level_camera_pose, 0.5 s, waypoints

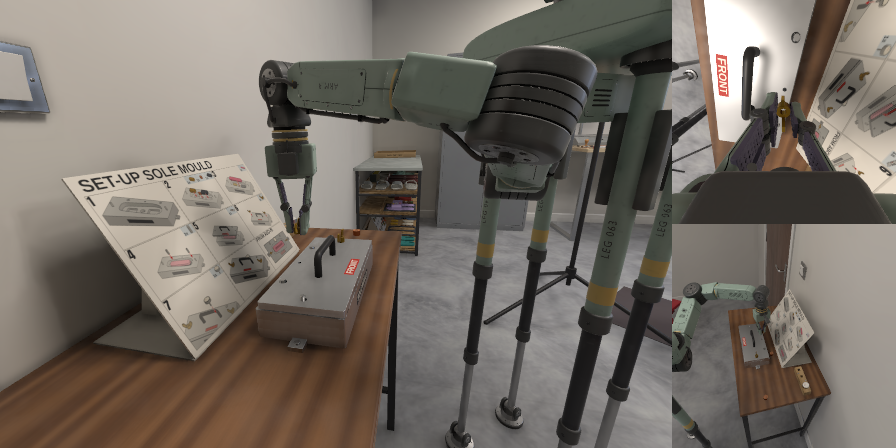R -82 165 554, 0 100 1, -100 0 4, 15. Base. Camera 1109, -1 29 96, 100 4 0
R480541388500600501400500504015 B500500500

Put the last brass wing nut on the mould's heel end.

R484547356500600500400500505000
